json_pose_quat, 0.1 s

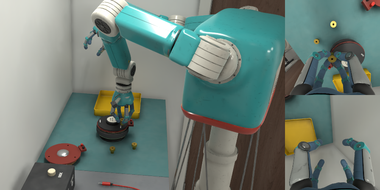R 646 -119 300, 41 11 -91, 83 -45 32, 70, tips 0 -42 124, 41 0 123, 0 42 123, -42 0 123. L 387 75 111, 0 0 -100, 62 78 0, 17, tips 0 14 123, 16 0 124, 0 -16 123, -15 0 123. Base. Camera -169 1128 801, 37 -82 -44, -90 -44 7
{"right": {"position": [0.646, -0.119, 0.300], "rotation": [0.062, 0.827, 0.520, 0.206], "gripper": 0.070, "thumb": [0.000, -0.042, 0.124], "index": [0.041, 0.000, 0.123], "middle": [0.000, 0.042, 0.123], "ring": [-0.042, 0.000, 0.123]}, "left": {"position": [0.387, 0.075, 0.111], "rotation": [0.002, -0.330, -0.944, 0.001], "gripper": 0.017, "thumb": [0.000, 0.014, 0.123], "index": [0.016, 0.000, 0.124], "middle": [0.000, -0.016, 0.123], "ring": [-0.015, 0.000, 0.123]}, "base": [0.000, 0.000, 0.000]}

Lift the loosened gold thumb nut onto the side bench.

{"right": {"position": [0.646, -0.119, 0.299], "index": [0.042, 0.000, 0.123], "ring": [-0.042, 0.000, 0.122]}, "left": {"position": [0.373, 0.088, 0.110], "rotation": [0.001, -0.527, -0.850, 0.001], "gripper": 0.002, "thumb": [0.000, 0.007, 0.120], "index": [0.004, 0.000, 0.118], "middle": [0.000, -0.004, 0.118], "ring": [-0.004, 0.000, 0.118]}}
